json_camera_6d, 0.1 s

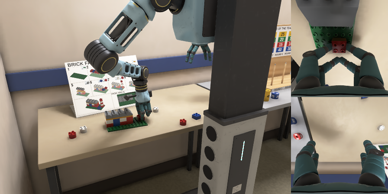R 299 -211 1282, 1 94 35, -91 16 -39, 112, tips 19 -66 131, 19 66 131, -19 66 131, -19 -66 131. L -6 91 1144, 10 93 36, -31 -31 90, 25, tips 19 19 130, 19 -21 131, -19 -5 126, -19 5 126. Base. Camera 510, -2 -94 -35
{"right": {"position": [0.299, -0.211, 1.282], "rotation": [0.420, 0.310, -0.853, -0.907, 0.157, -0.390], "gripper": 0.112, "thumb": [0.019, -0.066, 0.131], "index": [0.019, 0.066, 0.131], "middle": [-0.019, 0.066, 0.131], "ring": [-0.019, -0.066, 0.131]}, "left": {"position": [-0.006, 0.091, 1.144], "rotation": [-0.944, 0.199, -0.262, -0.315, -0.315, 0.895], "gripper": 0.025, "thumb": [0.019, 0.019, 0.130], "index": [0.019, -0.021, 0.131], "middle": [-0.019, -0.005, 0.126], "ring": [-0.019, 0.005, 0.126]}, "base": [0.000, 0.000, 0.000]}

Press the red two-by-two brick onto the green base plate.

{"right": {"position": [0.298, -0.212, 1.283], "rotation": [0.420, 0.309, -0.853, -0.908, 0.157, -0.390], "gripper": 0.112, "thumb": [0.019, -0.066, 0.131], "index": [0.019, 0.066, 0.131], "middle": [-0.019, 0.066, 0.131], "ring": [-0.019, -0.066, 0.131]}, "left": {"position": [-0.006, 0.091, 1.144], "rotation": [-0.943, 0.213, -0.255, -0.313, -0.313, 0.897], "gripper": 0.011, "thumb": [0.019, 0.017, 0.129], "index": [0.019, -0.017, 0.129], "middle": [-0.019, -0.003, 0.125], "ring": [-0.019, 0.003, 0.125]}, "base": [0.000, 0.000, 0.000]}
